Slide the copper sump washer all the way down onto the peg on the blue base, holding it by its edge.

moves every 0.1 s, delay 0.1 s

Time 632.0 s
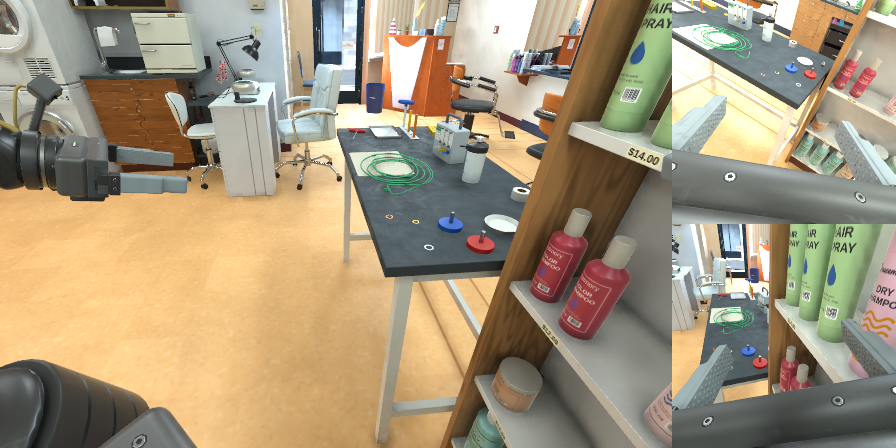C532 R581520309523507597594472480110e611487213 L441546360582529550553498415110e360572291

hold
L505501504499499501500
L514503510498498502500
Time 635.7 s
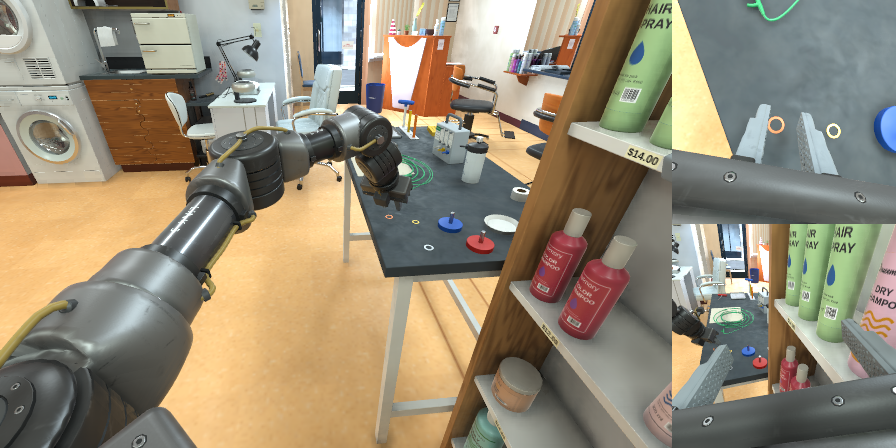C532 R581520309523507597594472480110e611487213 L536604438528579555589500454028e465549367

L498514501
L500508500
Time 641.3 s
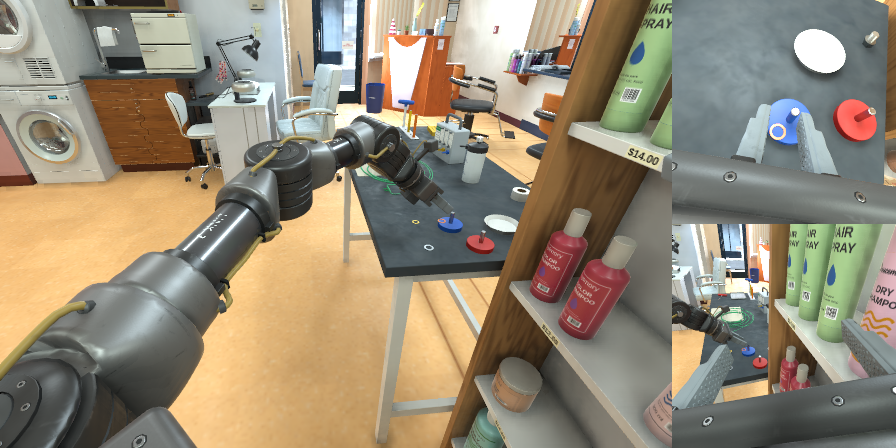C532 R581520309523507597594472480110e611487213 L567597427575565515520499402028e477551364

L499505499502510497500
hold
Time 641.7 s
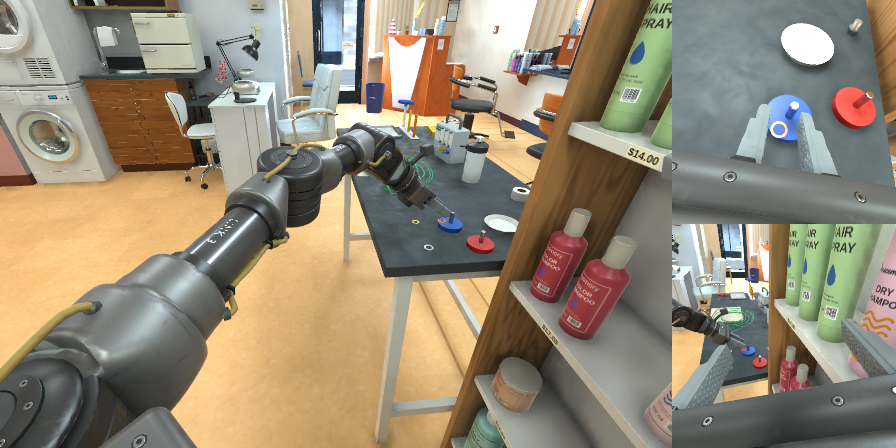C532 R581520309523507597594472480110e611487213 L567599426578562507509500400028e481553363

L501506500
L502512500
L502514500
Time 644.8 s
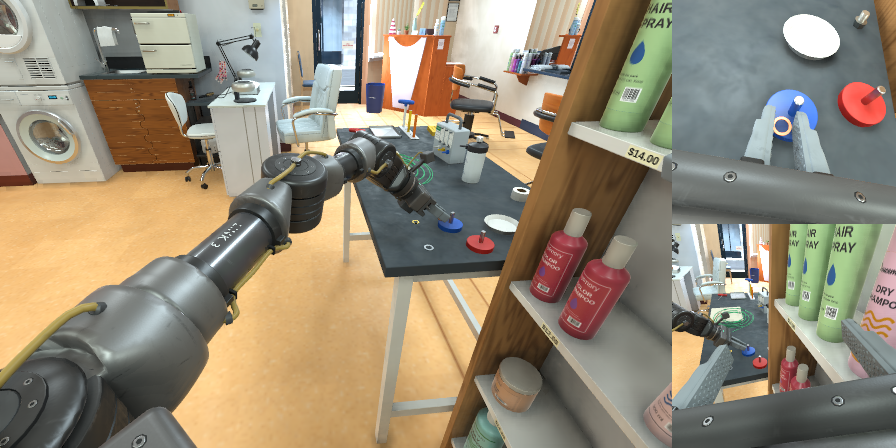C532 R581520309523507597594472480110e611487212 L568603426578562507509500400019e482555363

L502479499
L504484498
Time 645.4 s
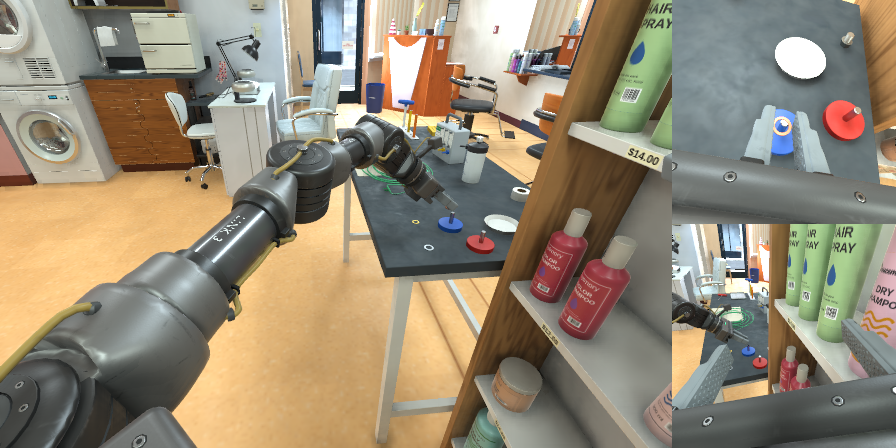C532 R581520309523507597594472480110e611487213 L572594425578562507509500400019e486550361

L504503498
hold
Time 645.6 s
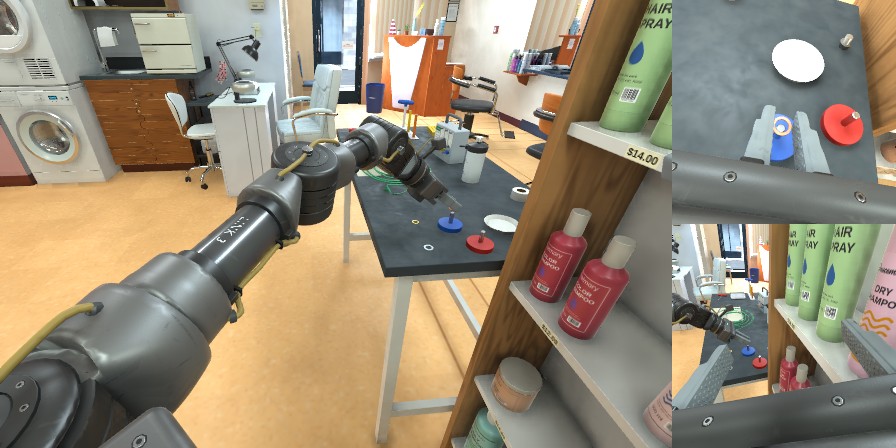C532 R581520309523507597594472480110e611487213 L573595425578562507509500400019e487550361

L500500500
hold
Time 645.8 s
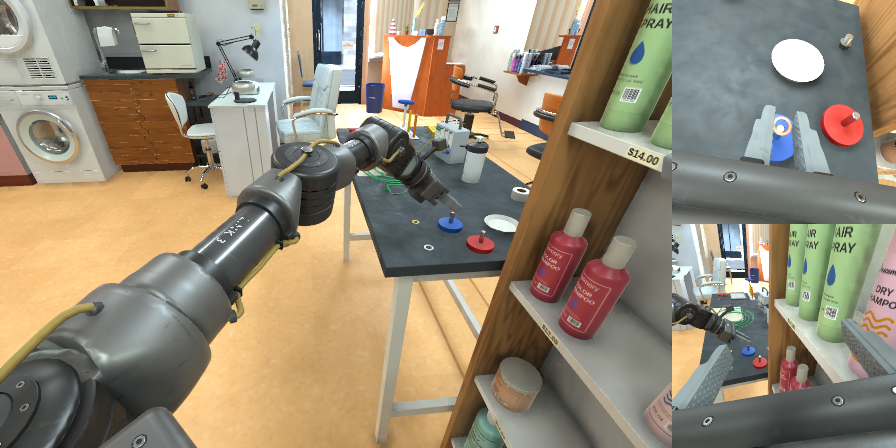C532 R581520309523507597594472480110e611487212 L573595425578562507509500400019e487551361

hold
L500502500
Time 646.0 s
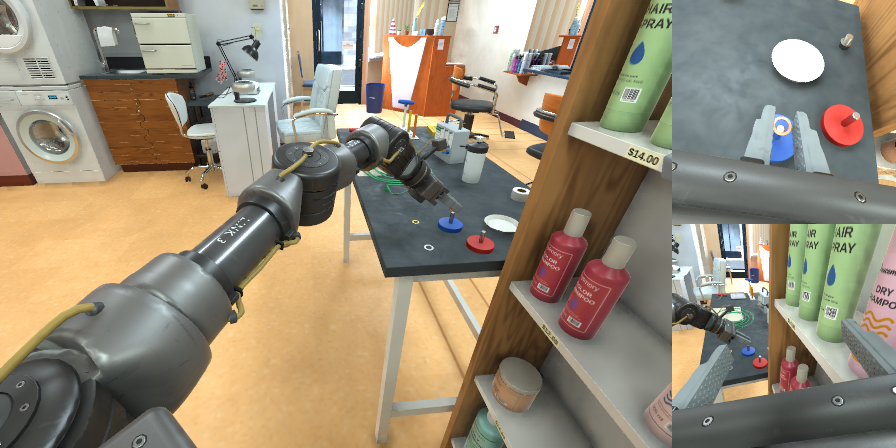C532 R581520309523507597594472480110e611487213 L573595425578562507509500400019e487551361

L500505500
L500507500
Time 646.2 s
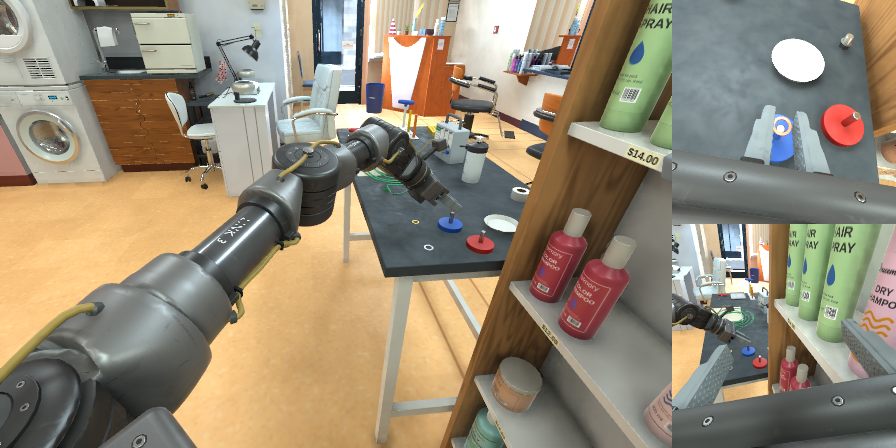C532 R581520309523507597594472480110e611487213 L573596425578562507509500400019e487551361

L500508500
L500510500
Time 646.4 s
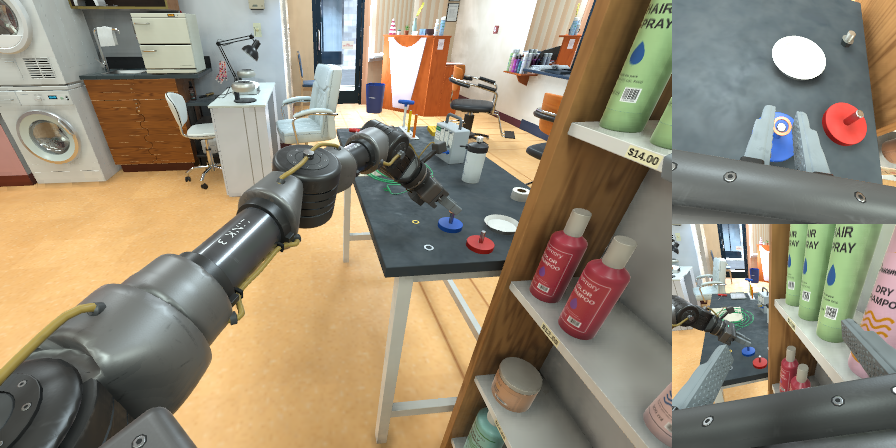C532 R581520309523507597594472480110e611487213 L573597425578562507509500400019e487552361

L500512500
L500513500
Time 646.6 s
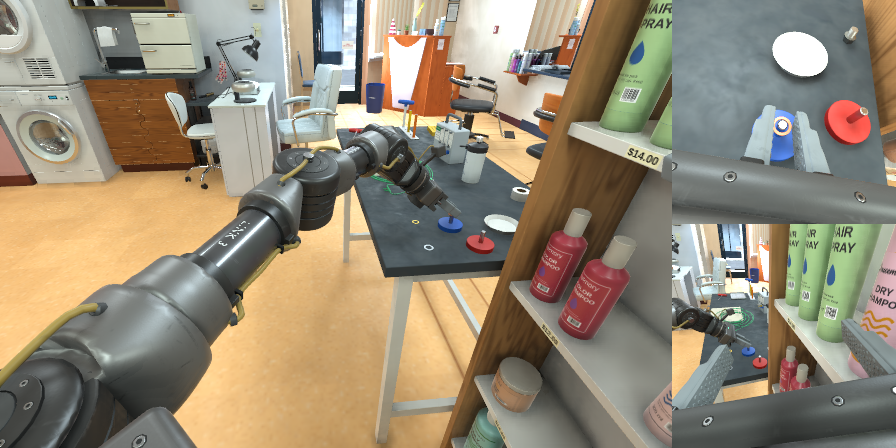C532 R581520309523507597594472480110e611487213 L573600425578562507509500400019e487554361

L499513500
L500510500
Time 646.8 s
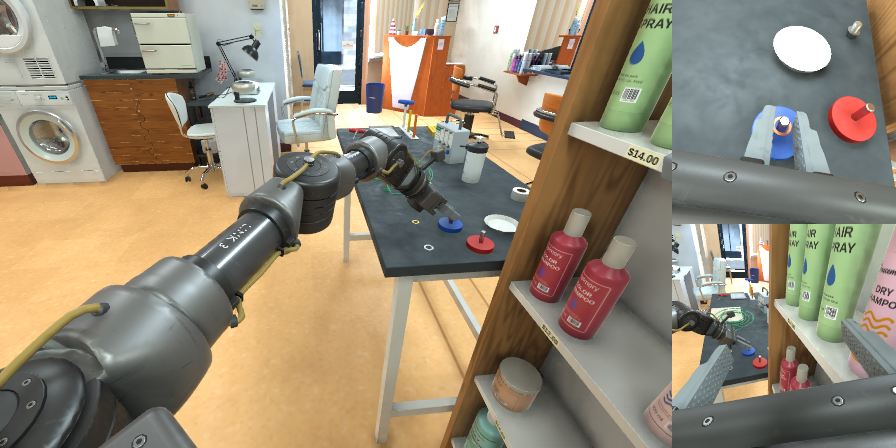C532 R581520309523507597594472480110e611487213 L573602425578562507509500400019e487555361

L500507500
hold
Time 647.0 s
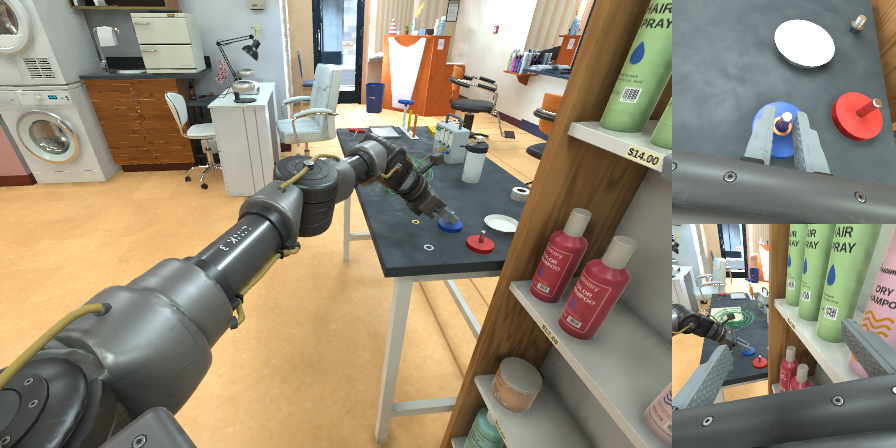C532 R581520309523507597594472480110e611487212 L573604425578562507509500400019e487556361

hold
hold
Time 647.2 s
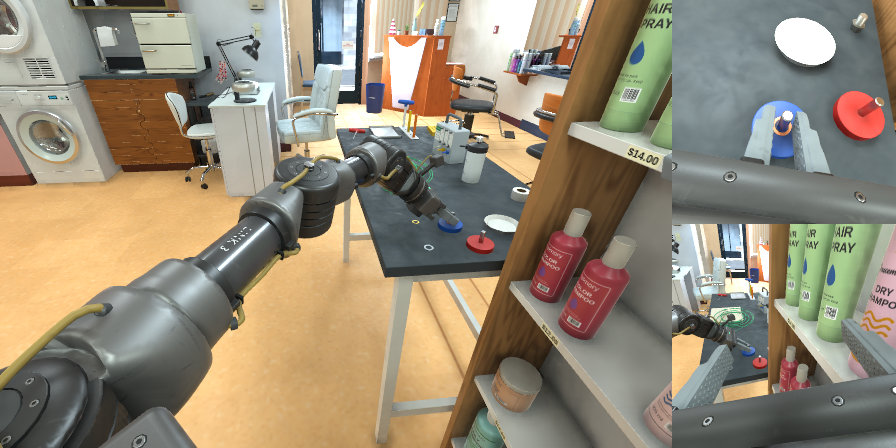C532 R581520309523507597594472480110e611487213 L573605425578562507509500400019e487557361

L500500500500500500510
L500500500500500500506
hold
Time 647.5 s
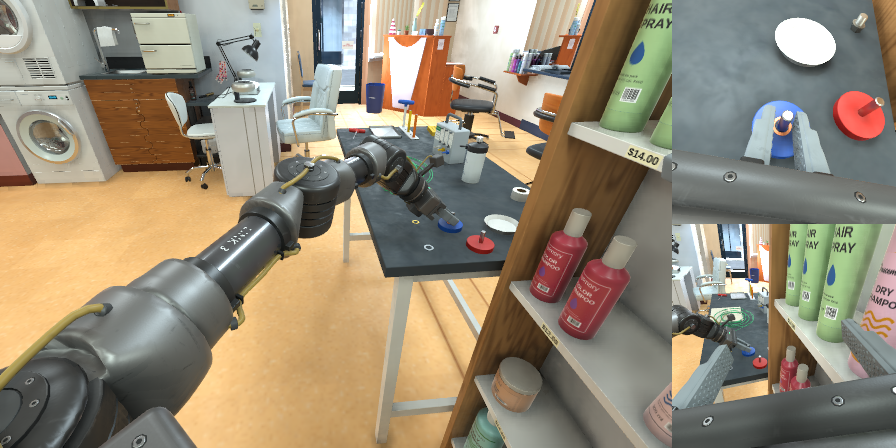C532 R581520309523507597594472480110e611487213 L573605425578562507509500400029e487557361

hold
hold
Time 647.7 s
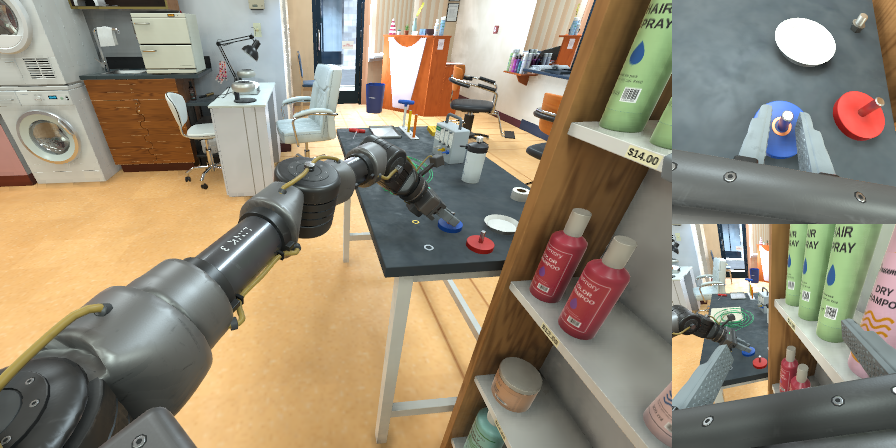C532 R581520309523507597594472480110e611487213 L573605425578562507509500400025e487557361

hold
L500497500
L499491500
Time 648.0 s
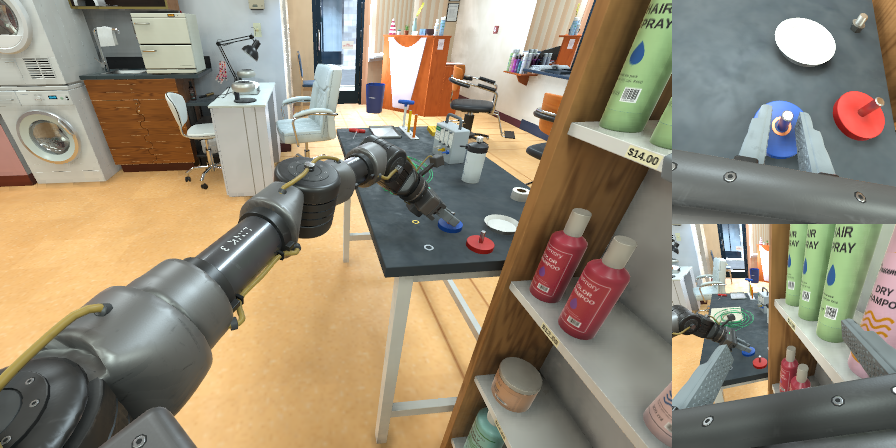C532 R581520309523507597594472480110e611487213 L573605425578562507509500400025e487557361

L498482499500500500515
L495472499
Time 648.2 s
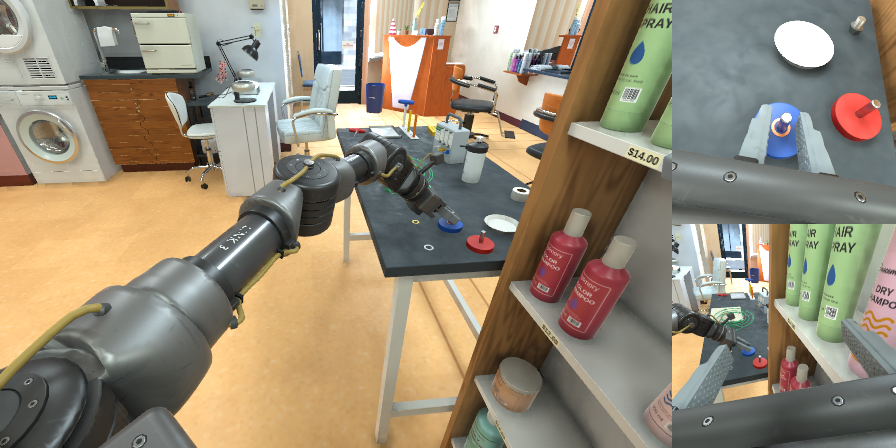C532 R581520309523507597594472480110e611487212 L573603425578562507509500400025e486556361

L489465499500500500535
L483460498
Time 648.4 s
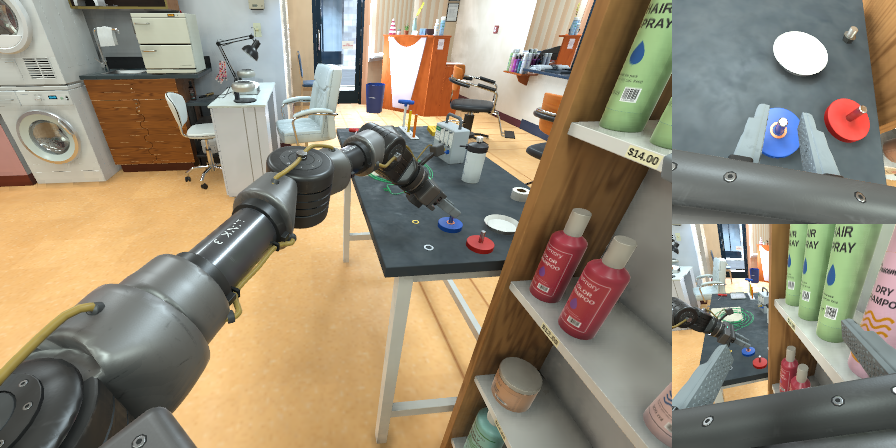C532 R581520309523507597594472480110e611487213 L572597424578562507509500400038e485552362

L477461498
L475466498
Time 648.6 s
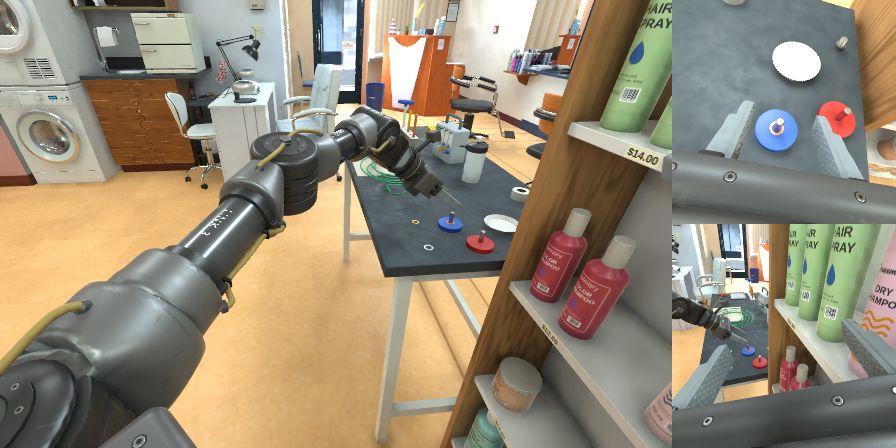C532 R581520309523507597594472480110e611487213 L567586424578562508509500400060e477545364

L476473498
L481480498
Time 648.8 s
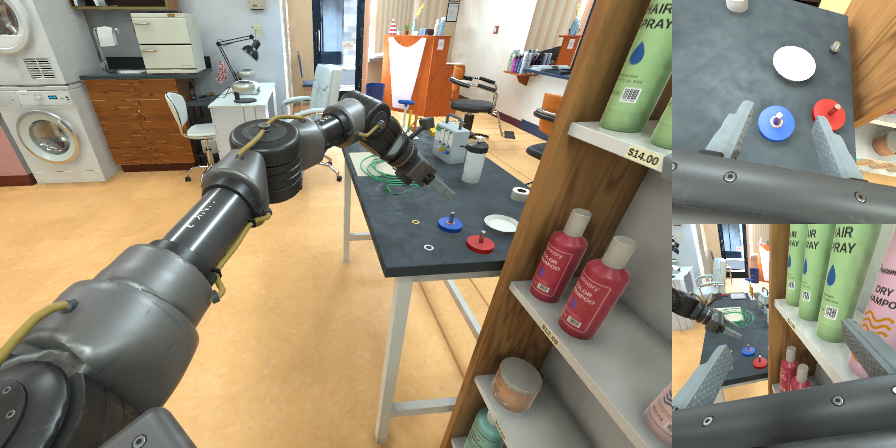C532 R581520309523507597594472480110e611487213 L563582424578562508509500400060e474543364

L487487498
hold
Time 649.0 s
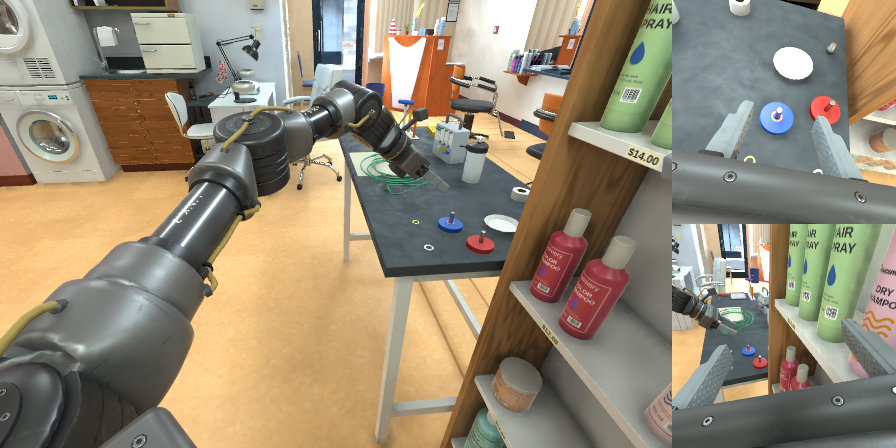C532 R581520309523507597594472480110e611487213 L559578423578562508509500400060e469540365

hold
L500500500
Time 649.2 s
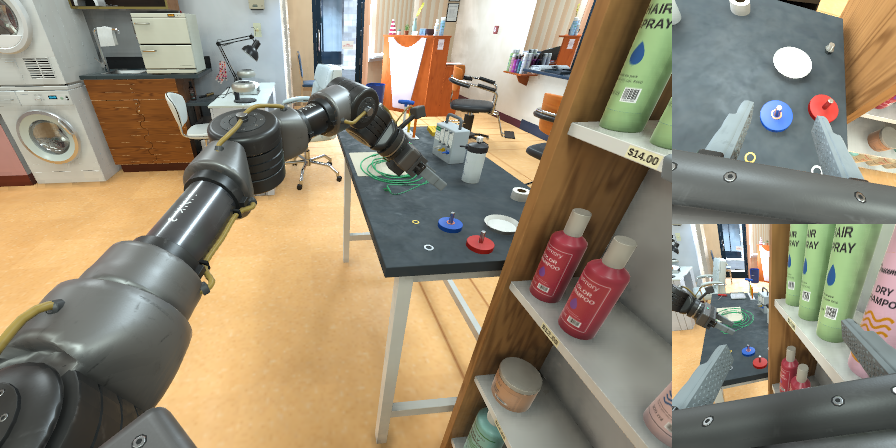C532 R581520309523507597594472480110e611487213 L558577423578562507509500400060e467540365

hold
hold
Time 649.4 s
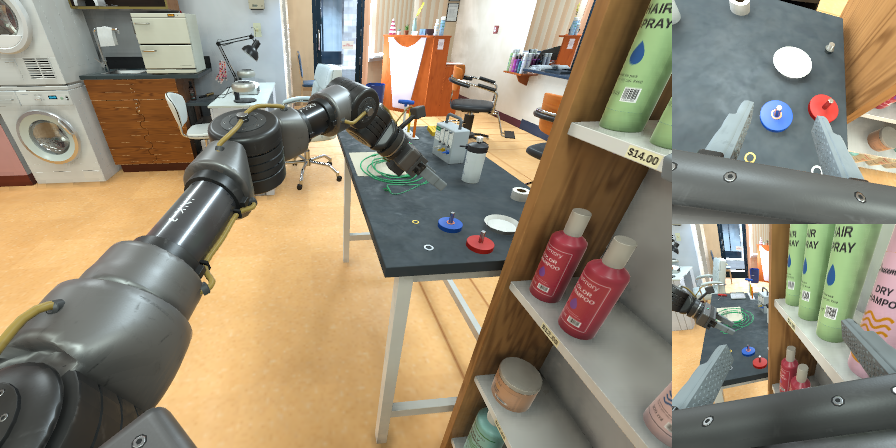C532 R581520309523507597594472480110e611487213 L558577423578562507509500400060e467540365

hold
hold
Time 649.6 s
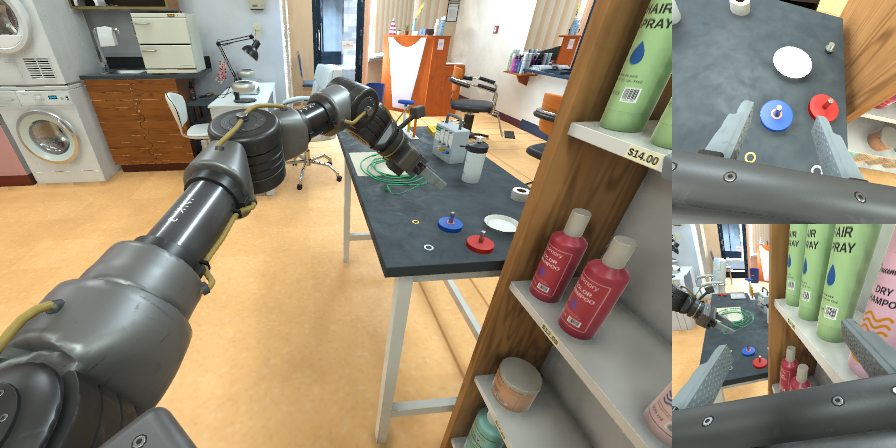C532 R581520309523507597594472480110e611487213 L558577423578562507509500400060e467540365

hold
hold
